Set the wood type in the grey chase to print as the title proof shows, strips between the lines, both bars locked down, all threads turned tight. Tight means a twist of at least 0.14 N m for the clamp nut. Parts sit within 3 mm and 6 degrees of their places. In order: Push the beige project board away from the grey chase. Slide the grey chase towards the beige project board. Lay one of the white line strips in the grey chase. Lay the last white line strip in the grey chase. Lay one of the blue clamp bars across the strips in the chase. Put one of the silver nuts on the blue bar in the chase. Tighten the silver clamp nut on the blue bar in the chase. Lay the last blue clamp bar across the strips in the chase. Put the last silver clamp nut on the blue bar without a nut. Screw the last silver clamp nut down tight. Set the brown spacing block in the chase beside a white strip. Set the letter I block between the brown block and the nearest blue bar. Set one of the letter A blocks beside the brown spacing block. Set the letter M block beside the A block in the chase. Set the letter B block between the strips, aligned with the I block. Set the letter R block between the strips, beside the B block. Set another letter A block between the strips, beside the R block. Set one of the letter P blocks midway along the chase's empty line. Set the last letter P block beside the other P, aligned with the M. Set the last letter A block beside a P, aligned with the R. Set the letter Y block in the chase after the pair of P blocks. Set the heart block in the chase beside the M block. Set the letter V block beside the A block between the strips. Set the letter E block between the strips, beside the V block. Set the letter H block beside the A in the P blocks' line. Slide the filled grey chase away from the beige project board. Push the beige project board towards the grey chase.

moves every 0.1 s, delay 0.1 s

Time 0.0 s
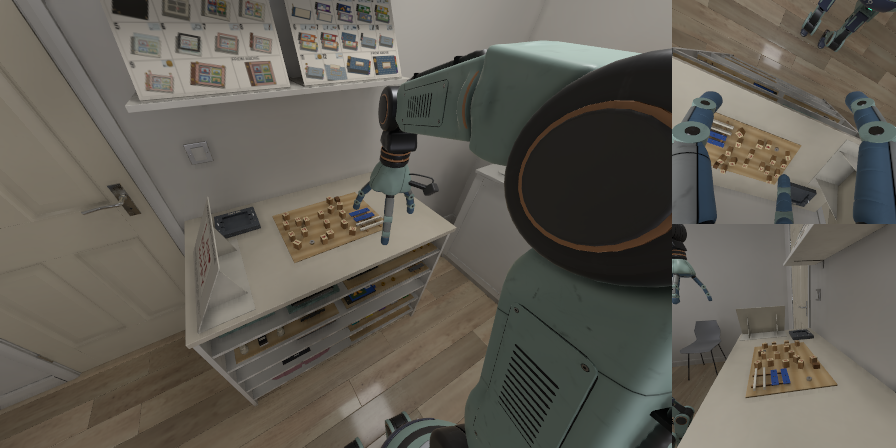C541 R535588363501600500408501460142t500418647i571541647m429541647e547513278

hold
R500496500
R500488501e500489500
R500480501e500478500
R499477502501500500500e500472500
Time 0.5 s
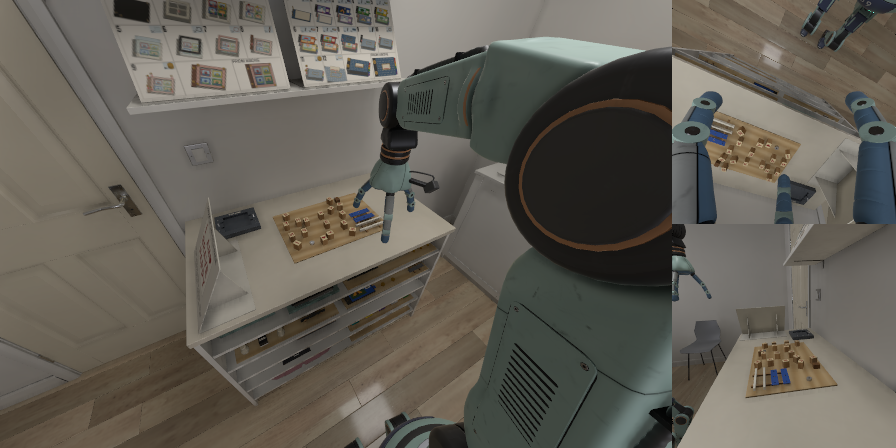C541 R535587364501600500408501460142t500418647i571541647m429541647e546514279

R499483502500500500500e500474501
R500489499e500481502
R501498498499500500500
hold
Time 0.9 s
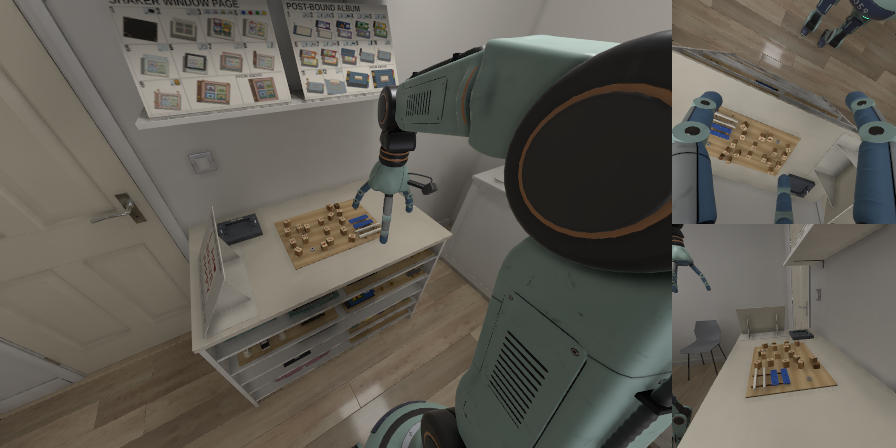C541 R535589364501600500408501460142t500418647i571541647m429541647e547512279

hold
hold
hold
B501500500
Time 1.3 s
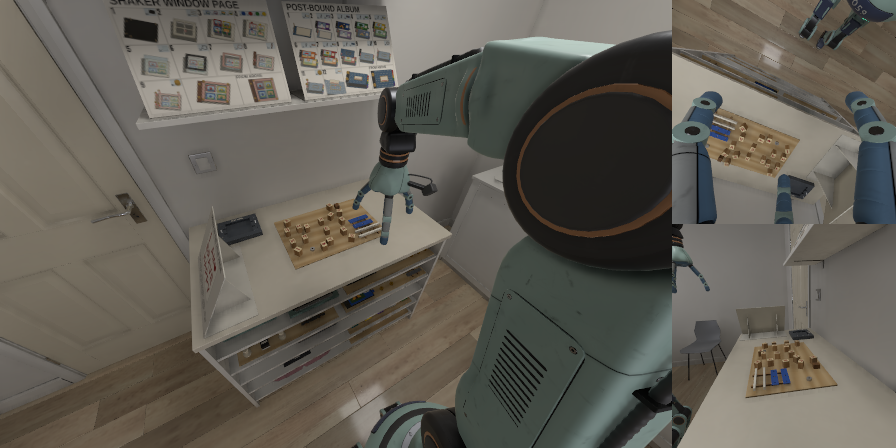C541 R535589364501600500408501460142t500418647i571541647m429541647e546512280

B509499502
B521498505
B534496509
B546495511
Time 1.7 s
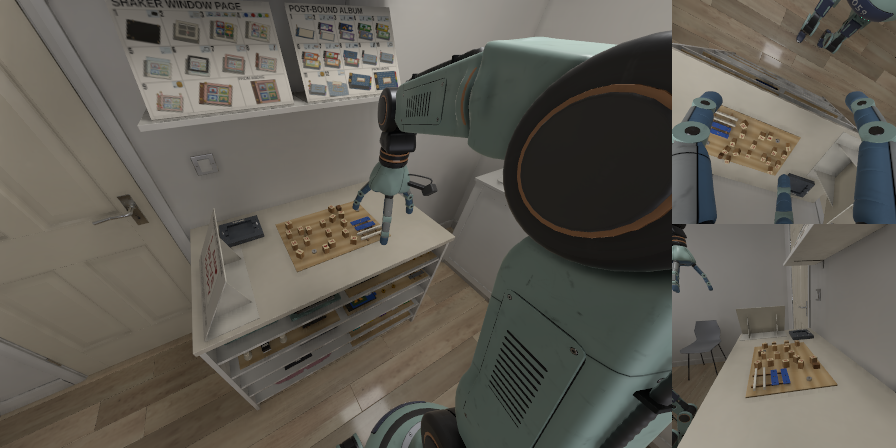C541 R535588364501600500408501460142t500418647i571541647m429541647e547512279

B555494513
B560494514
B560494515
B557495514
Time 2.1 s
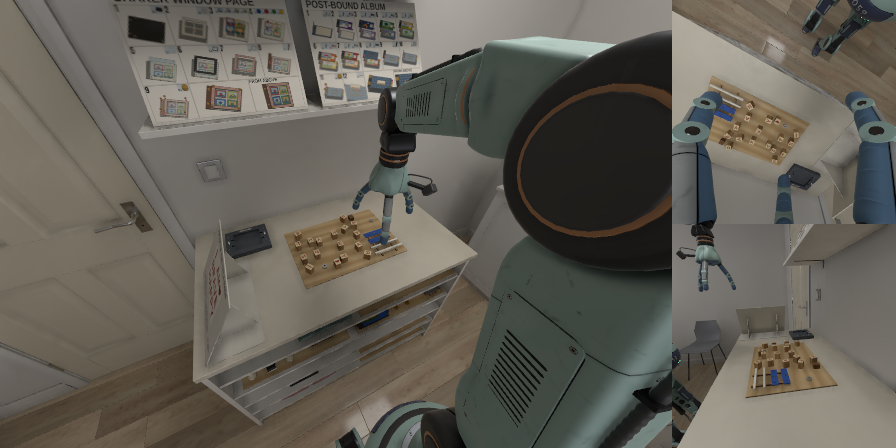C541 R535589364501600500408501460142t500418647i571541647m429541647e547512276

B550495513
B542496511
B531497508
B518498504
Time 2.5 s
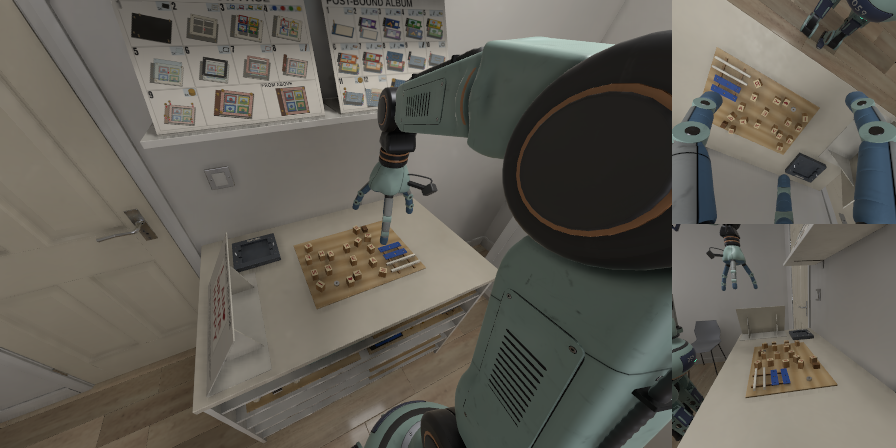C541 R535589364501600499408501460142t500418647i571541647m429541647e547512279

hold
hold
B500500500
hold
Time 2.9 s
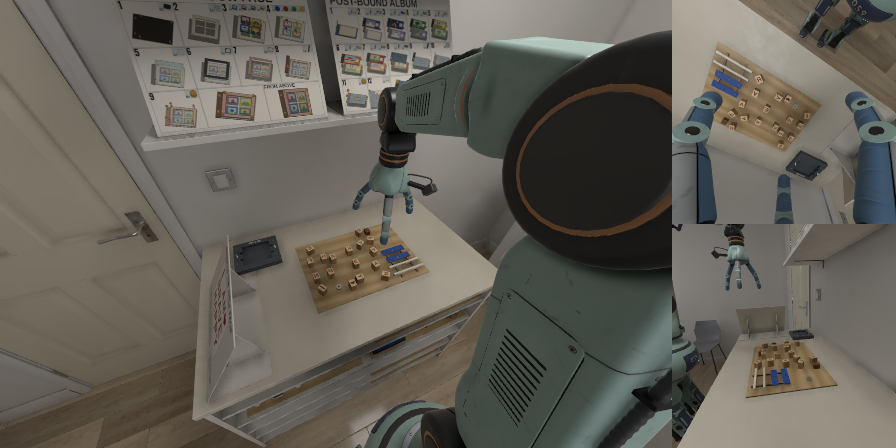C541 R535589364501600500408501460142t500418647i571541647m429541647e546512280

hold
hold
hold
hold
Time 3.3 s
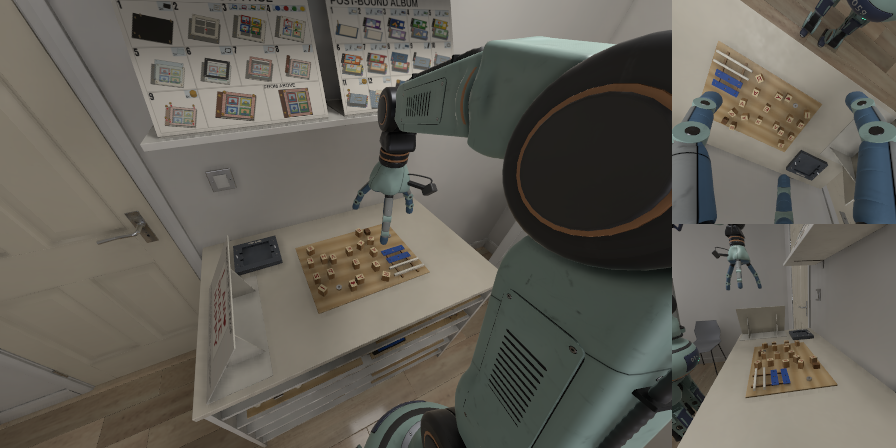C541 R535589364501600500408501460142t500418647i571541647m429541647e546512280

hold
hold
hold
R499505500t500503500i497498500m503498500
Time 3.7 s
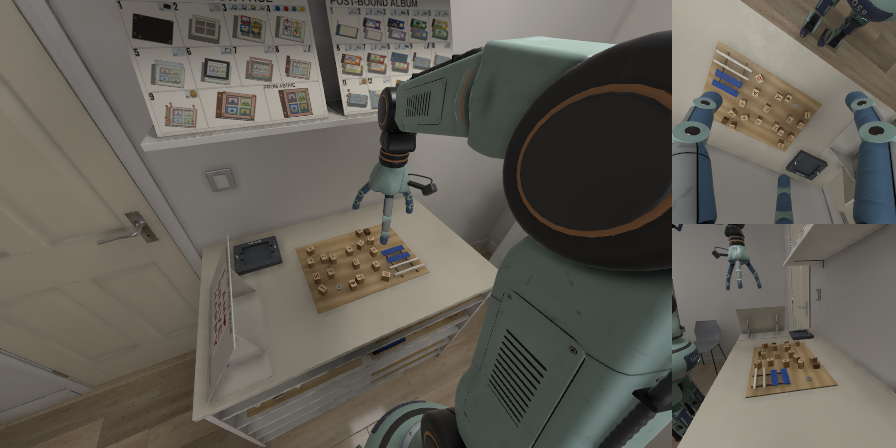C541 R535589364501600500408501460142t500418647i571541647m429541647e546512280

R497510502500501500500t500505500i496498500m504498500
R493518505500502500500i496498500m504498500
R490526507500503500500t500504500i496498500m504498500
R485534510501505500500t500503500i496498500m504498500
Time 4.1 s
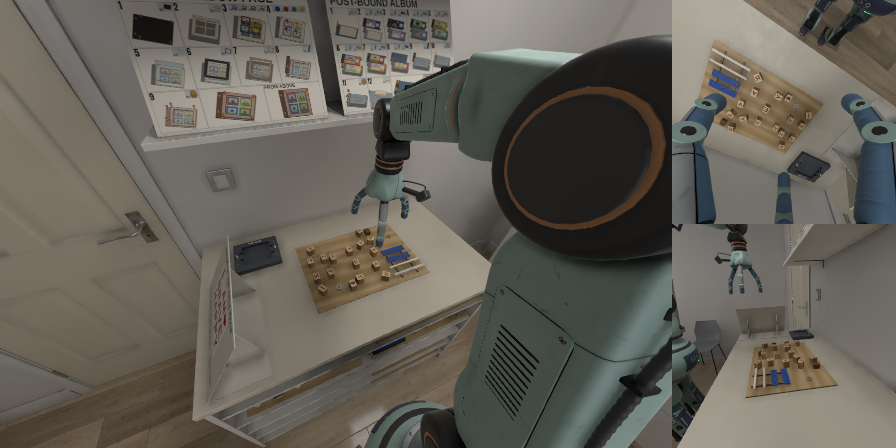C541 R532597366501600499407501463136t500423647i566538647m434538647e545513283

R480540513501507501500t500503500
R476542516501508501500t500503500i497498500m503498500
R474541517501508501500t500503500i497498500m503498500
R470540519501509501500t500503500i497498500m503498500
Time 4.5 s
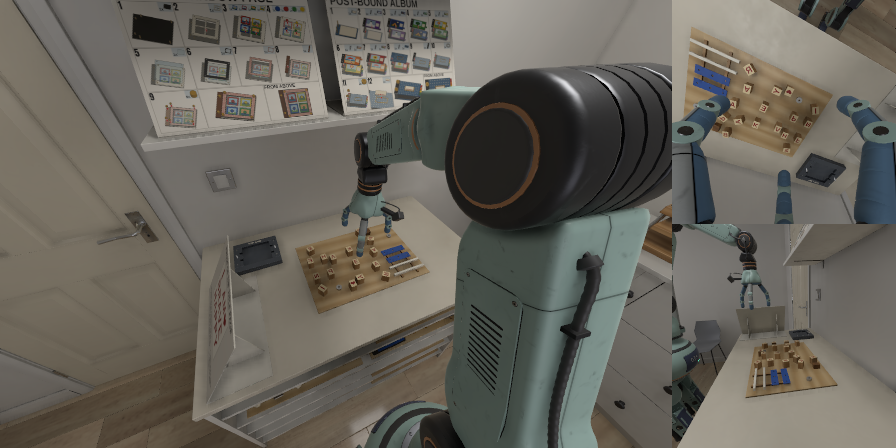C541 R523612372500600500404500472128t500427647i562536647m438536647e542516292

R468539520501510501500t500503500i497498500m503498500
R467537521502511501500t500503500i497498500m503498500
R466535522502511501500t500503500i497498500m503498500
R465533523502511502500t500503500i497498500m503498500
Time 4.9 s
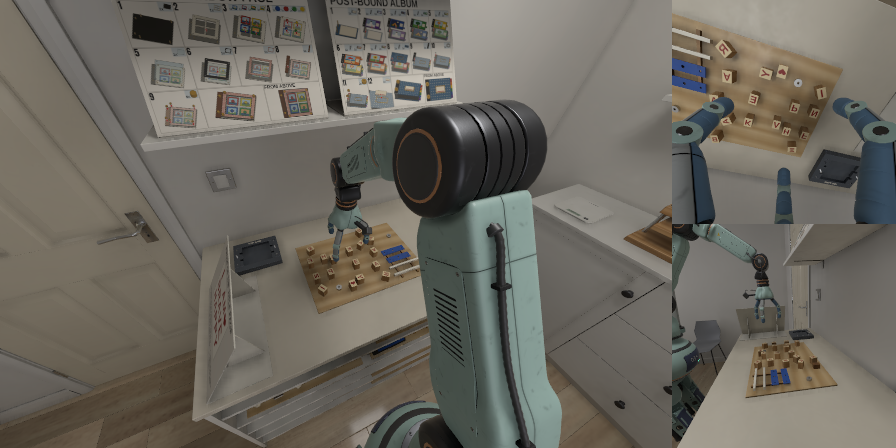C541 R509629380500600502401500487120t500431647i558534647m442534647e535524306

R464531524502511502500t500503500i497498500m503498500
R463530525502512502500t500503500i497498500m503498500
R463529525501512502500t500497500i497498500m503498500
R462527525501512502500i496498500m503498500
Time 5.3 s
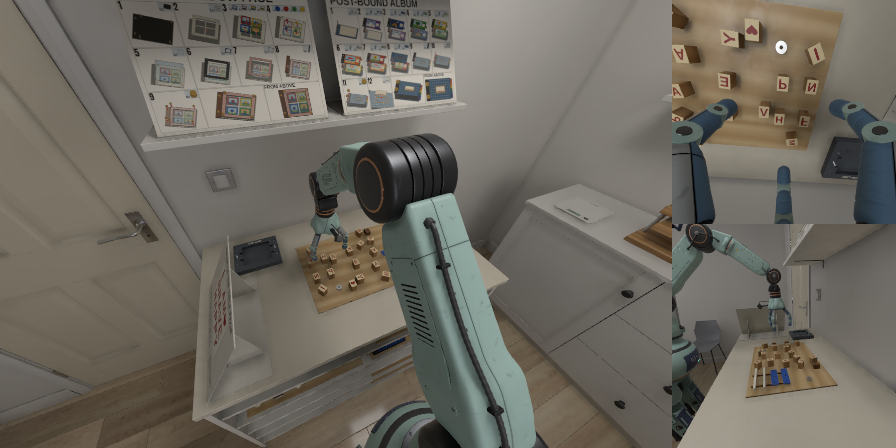C541 R493643391498600503400498504112t500435647i555531647m445532647e526536318

R461526526502512502500m503498500
R460525526502512502500i496498500m504498500
R460524526502513502500i496498500m504498500
R461522526502512502500m504498500
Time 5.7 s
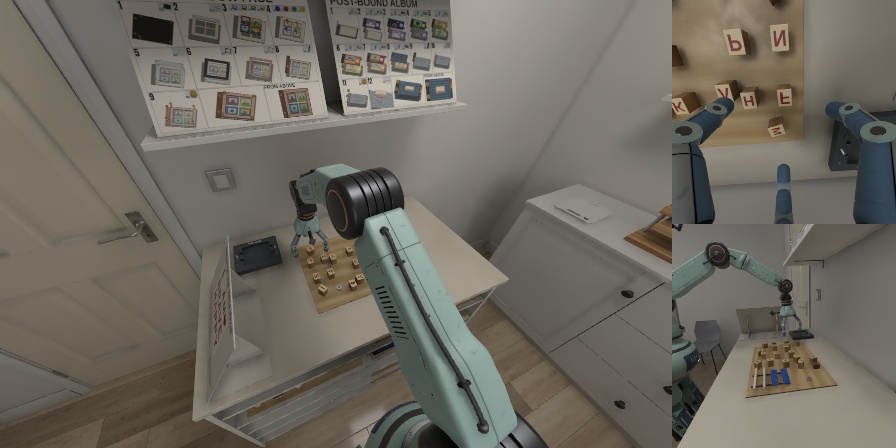C541 R476654402497600505403496523109t500431647i551529647m449529647e516553328

R462521525501512502500i496498500m504498500
R467517522501510502500i496498500m504498500
R474513518501508502500i496498500m504498500
R482508513501506502500i496498500m504498500
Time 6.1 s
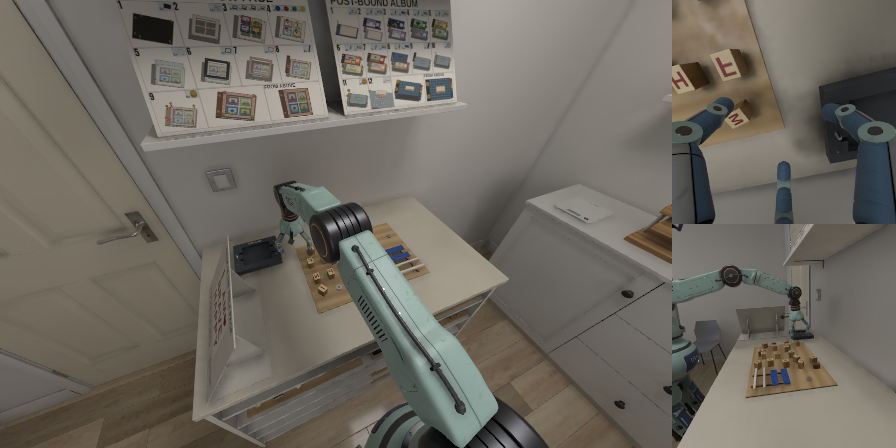C541 R461663412497600506408494539103t500431647i547527647m453527647e507576335

R489505508i496498500m504498500
R495502504501501501500i496498500m504498500
Ri496497500m504498500
Ri496497500m504498500
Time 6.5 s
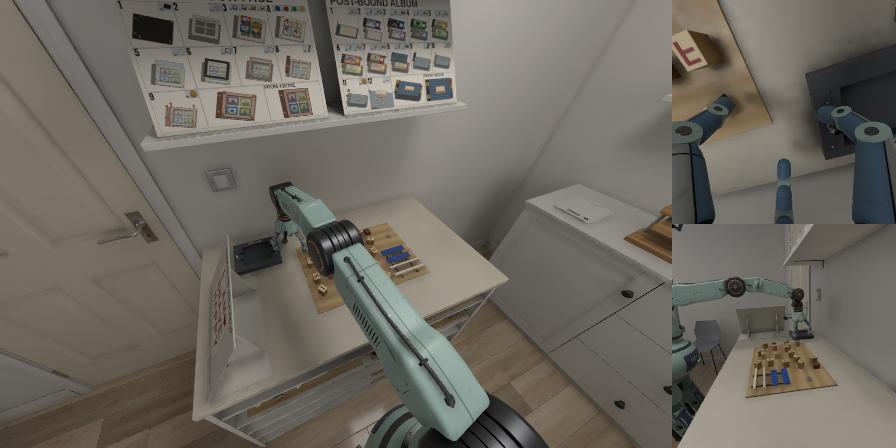C541 R457665414495600507410493543095t500430647i542525647m458525647e504589337

R500500500i496497500m504497500
Ri496498500m504497500
Ri495498500m504497500
Ri495498500m505498500
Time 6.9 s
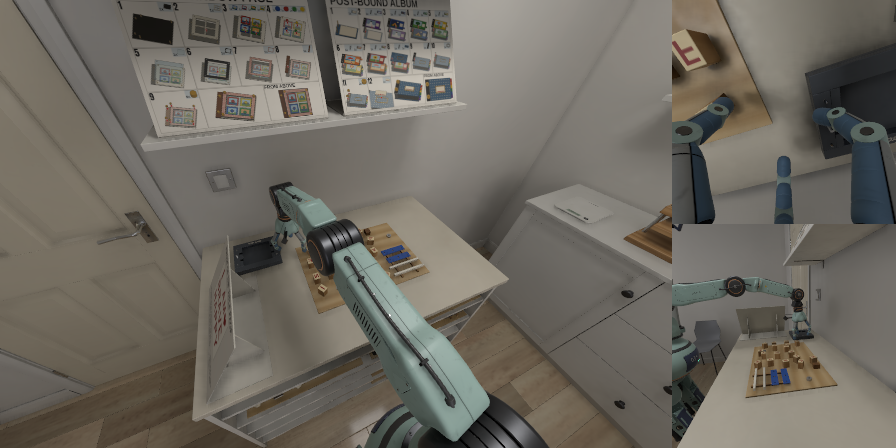C541 R457665415495600508410492543089t500430647i538522647m462522647e504588337

Ri495497500m505498500
Ri495497500m505497500
Ri495497500m505497500
Ri495497500m505497500
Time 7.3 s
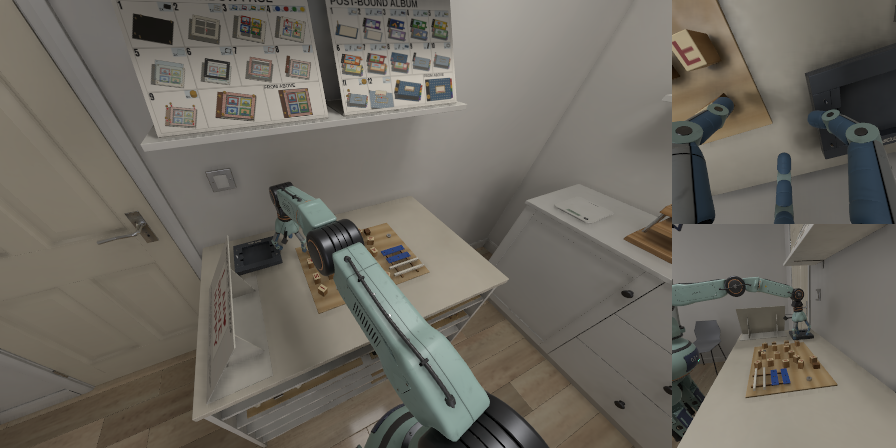C541 R457665415495600508410492543080t500430647i532519647m468519647e504588337

Ri495497500m505497500
Ri495497500m505497500
Ri495497500m505497500
Ri495497500m505497500
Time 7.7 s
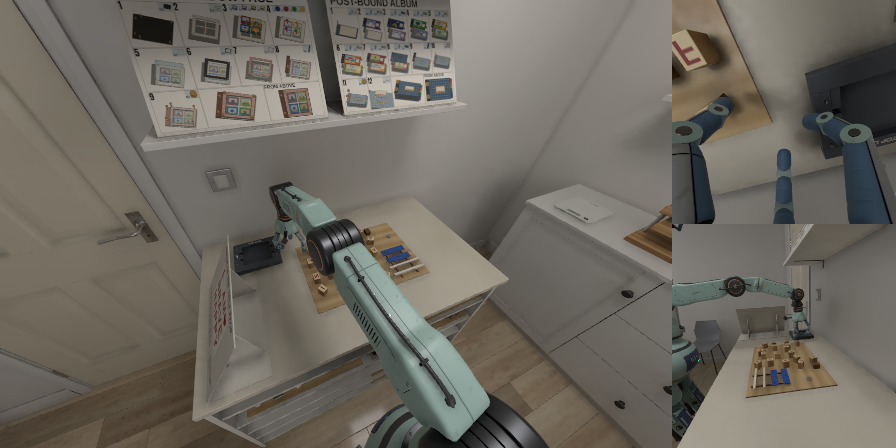C541 R457665415495600508410492543072t500430647i527516647m473516647e504588337

Ri495497500m505497500
Ri495497500m505497500
Ri495497500m505497500
Ri495497500m505497500
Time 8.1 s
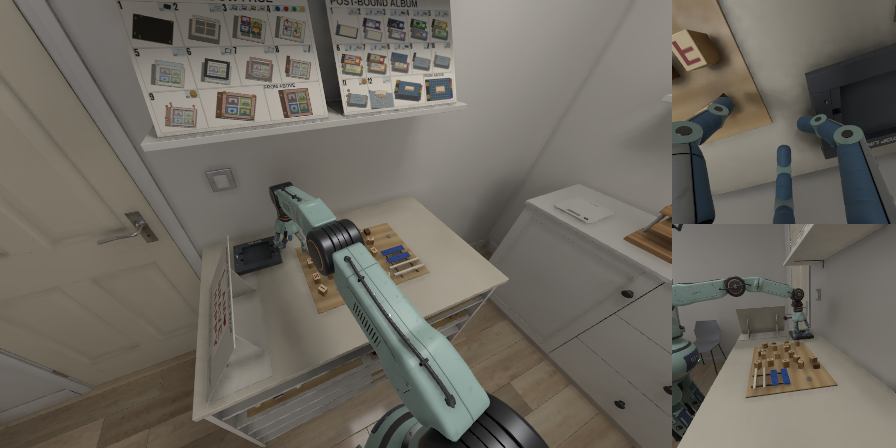C541 R457665415495600508410492543064t500430647i521513647m478513647e504588337

Ri495497500m505497500
Ri495497500m505497500
Ri495497500m505497500
Ri495497500m505497500
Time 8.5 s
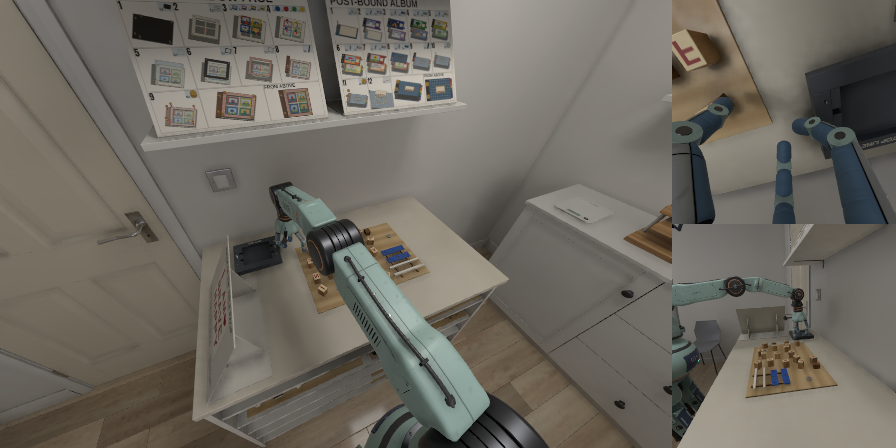C541 R457665415495600508410492543055t500430647i516509647m484509647e504588337

Ri495497500m505497500
Ri495497499m505497499
Ri494497499m506497499
Ri495497500m505497500
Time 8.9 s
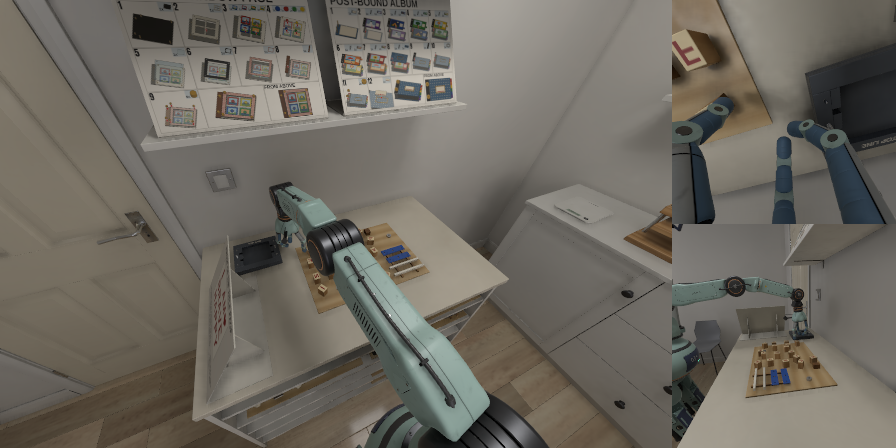C541 R457665415495600508410492543047t500430647i510506647m489506647e504588337

Ri496497500m504497500
Ri496497500m504497500
Rt500514500i494497497m506497497
Rt500525499i484491488m517491488
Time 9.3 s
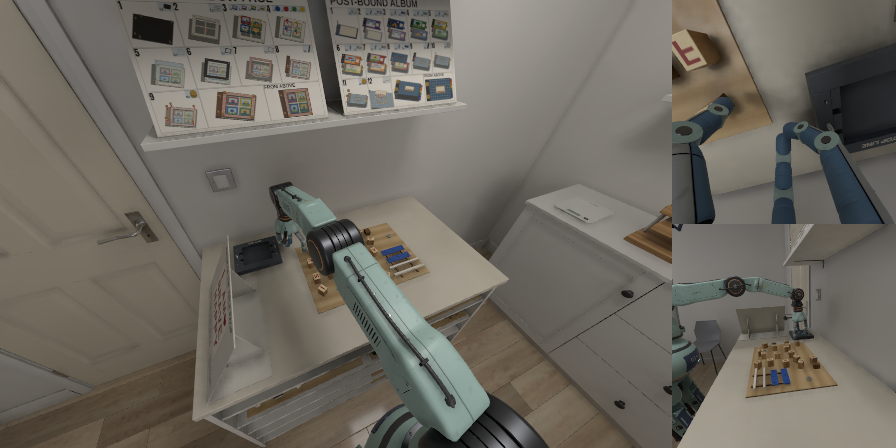C541 R457665415495600508410492543040t500431647i507503647m493503647e504588337

Rt500512499i497499499m503499499
Rt500506499
Rt500505500i498503501
Rt500505500
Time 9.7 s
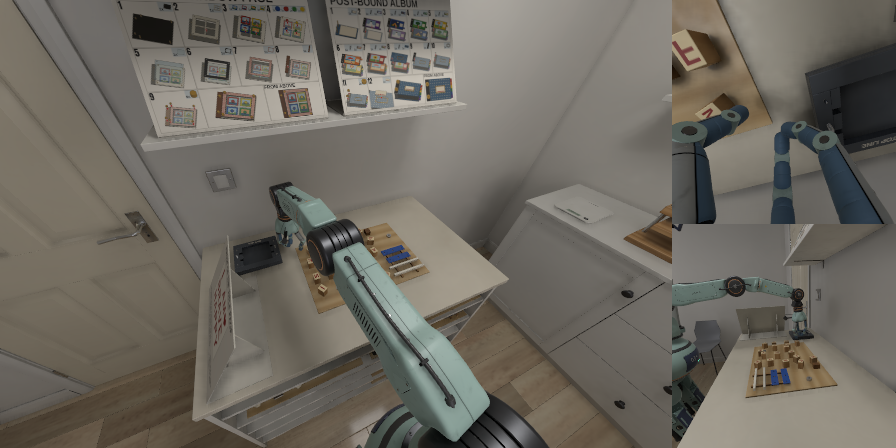C541 R457665415495600508410492543027t500449646i506502647m493502647e504588337

Rt500505500
Rt500505500
hold
Rt500505500
Rt500505500
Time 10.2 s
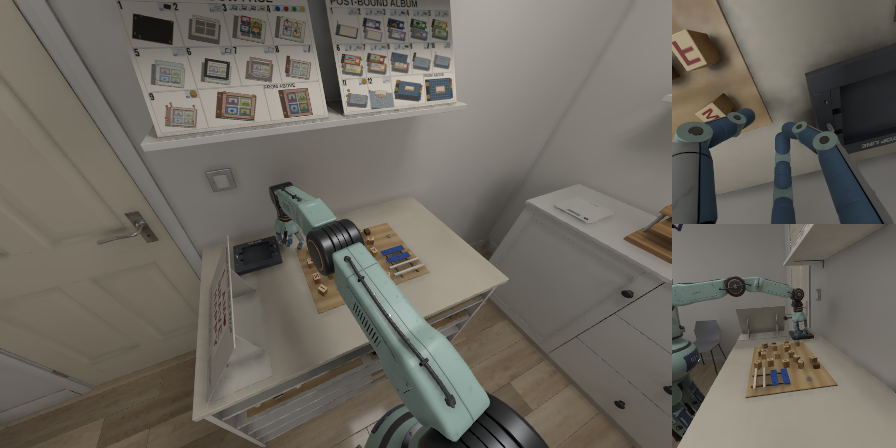C541 R457665415495600508410492543022t500456646i506502647m493502647e504588337

Rt500505500
Rt500505500
Rt500505500
Rt500505500
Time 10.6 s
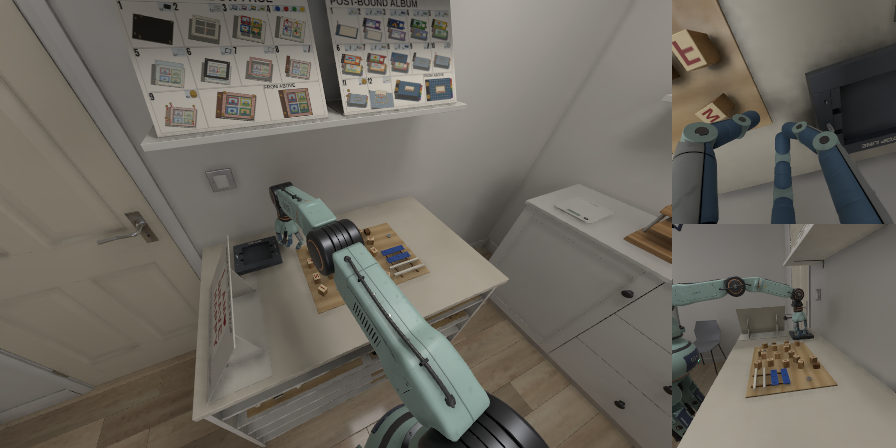C541 R457665415495600508410492543019t500461646i506502647m493502647e504588337

Rt500505500
Rt500505500
Rt500505500
Rt500505500
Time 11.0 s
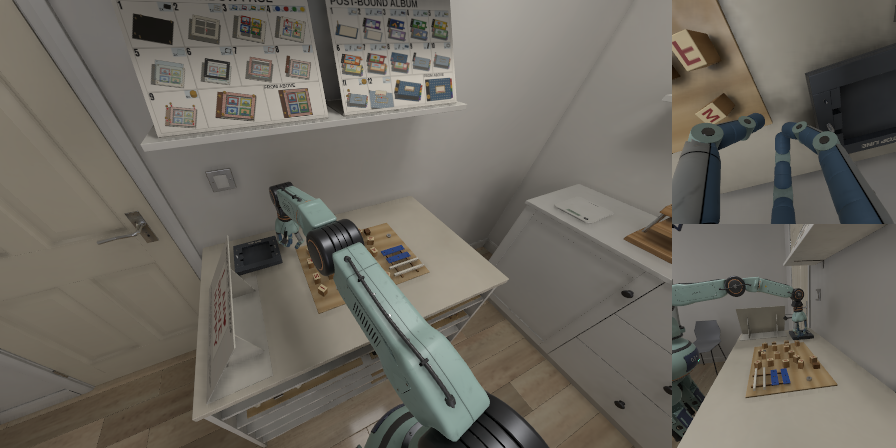C541 R457665415495600508410492543015t500468646i506502647m493502647e504588337

Rt500505500
Rt500505500
Rt500505500
Rt500505500
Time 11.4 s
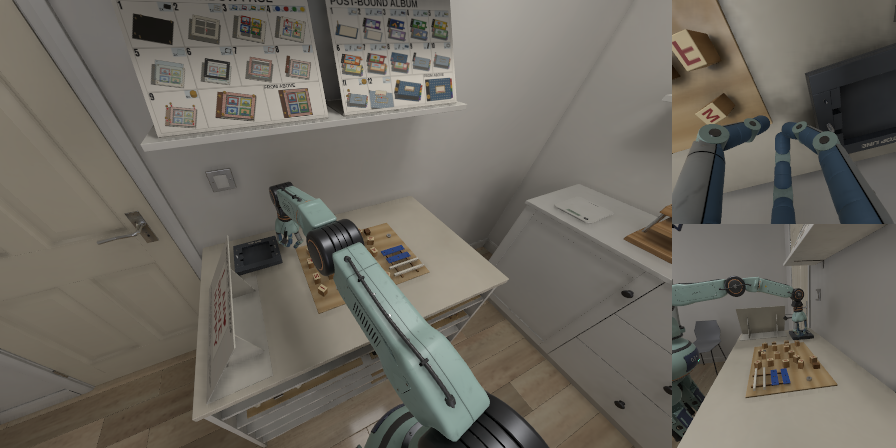C541 R457665415495600508410492543010t500474646i506502647m493502647e504588337

Rt500505500
Rt500505500
Rt500505500
Rt500505500
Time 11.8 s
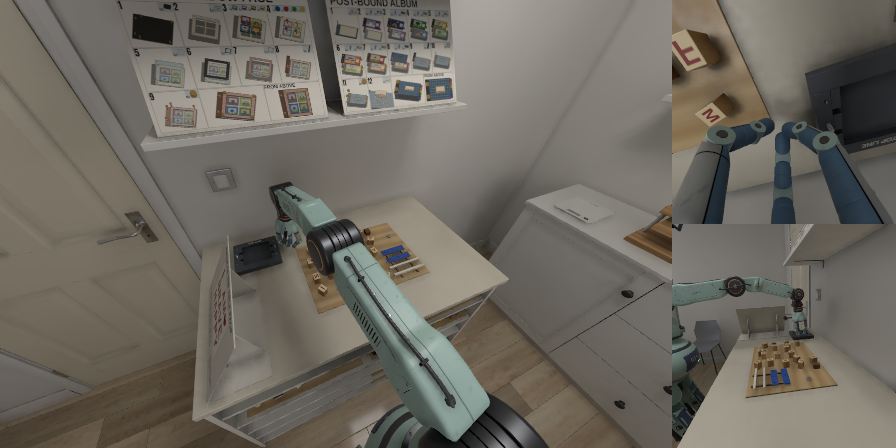C541 R457665415495600508410492543006t500481647i506502647m493502647e504588337

Rt500505500
Rt500505500
R500502500t500505500
R500508501t500505500
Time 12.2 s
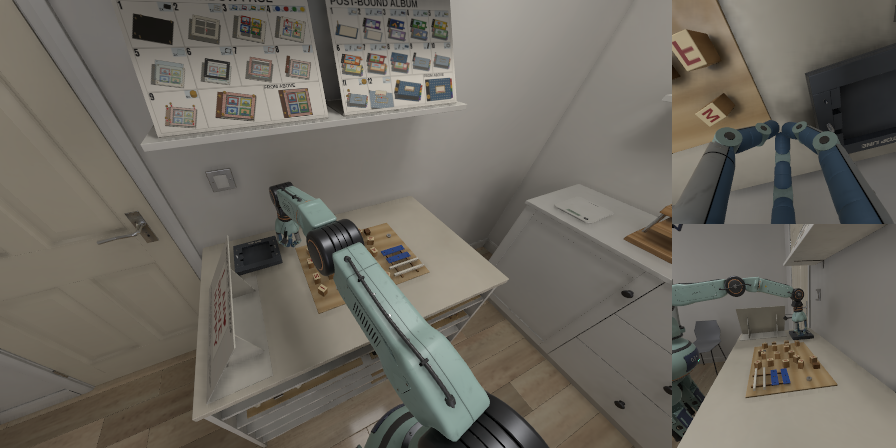C541 R457665415495600508410492543003t500486647i506502647m493502647e504588337

R500515501t500505500
R501517502501501500500t500505500
R501514502t500506500
R500512501t500503499i495498498m505498498
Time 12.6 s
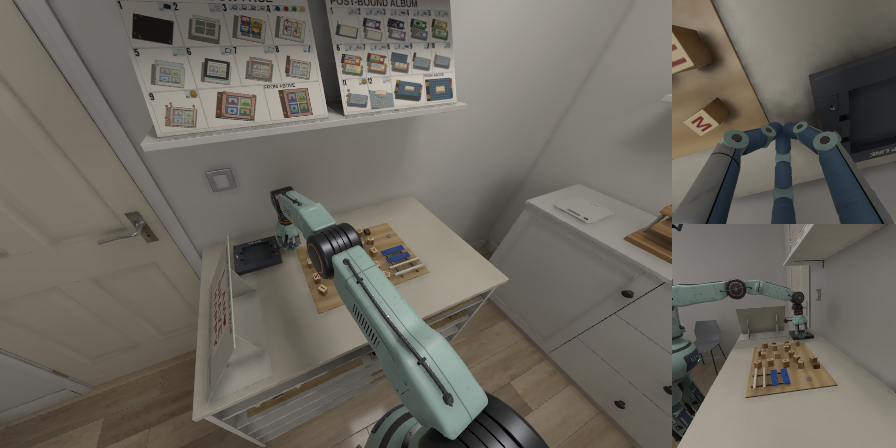C541 R457670415495600508410492543000t500490647i506503648m493503648e504591337

R500511501t500505497i492496496m508496496
R500508501
R501505500i493496496
R503503499
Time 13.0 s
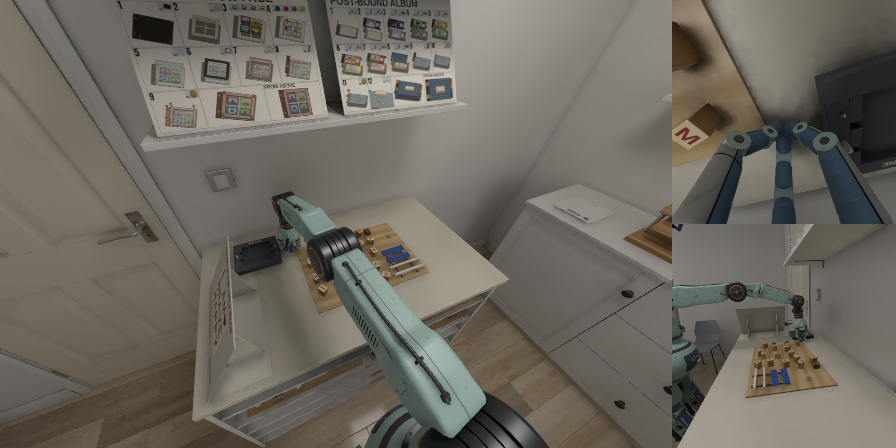C541 R457675415495600508410492543000t500492647i506503648m494503648e504595337

R506501498
R511501498t500510495i486492491m514492491
R516501497t500520488i474485480m526485480
R522501496t500527481i465479466m535479466
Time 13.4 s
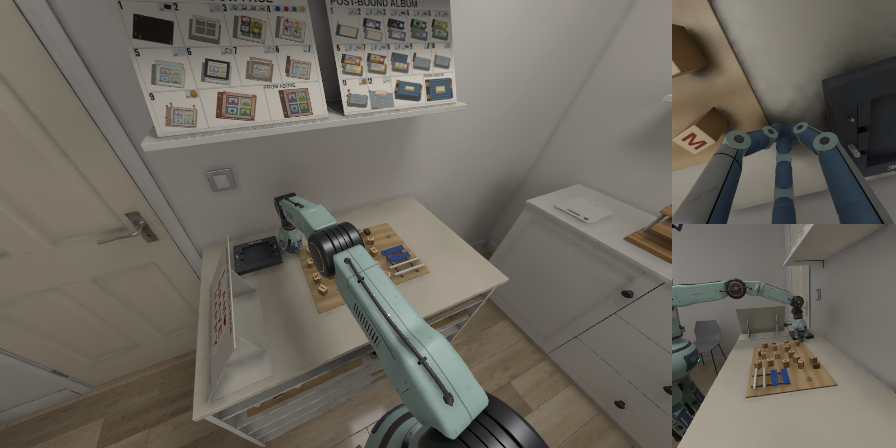C541 R459675415495599509410492543000t500494646i506504648m494504648e505590337

R526501495t500525482m535479466
R527501495
R527501495
R526501495
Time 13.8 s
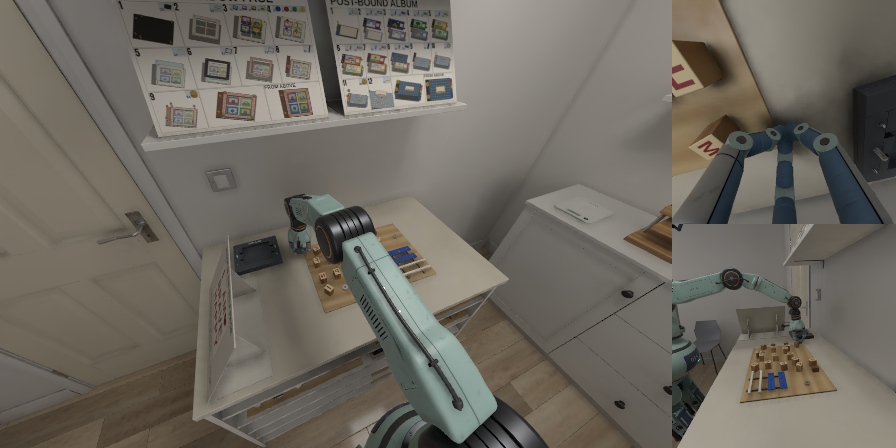C541 R469675413495599509410491543000t500497645i505505647m495505648e510578337

R526501495500500499500t500522483i466479467m534479466
R524502496t500517488i472483476m528483476
R520502497t500510493i479487484m521487484
R515502497t500503497i487491491m513491491
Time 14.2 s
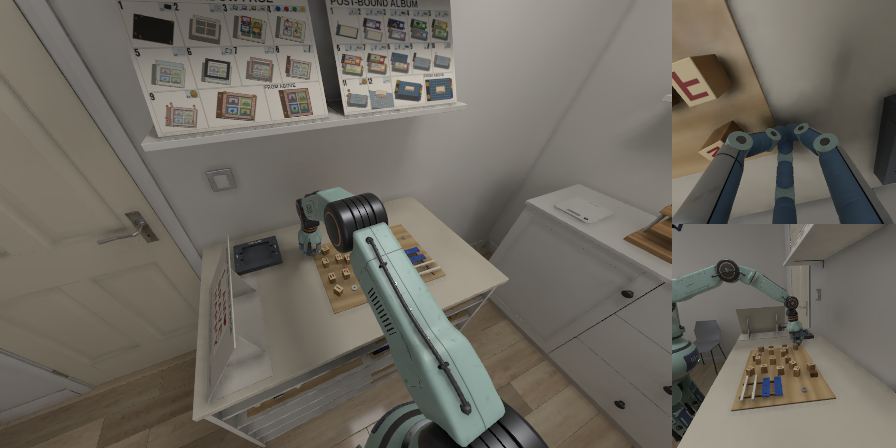C541 R479675411495599509410491543000t500497644i505505647m495505648e515570337

R510502498t500497500i496496497m504496497
hold
Rt500508494i483489486m517488486
Rt500518487i471482473m529482473
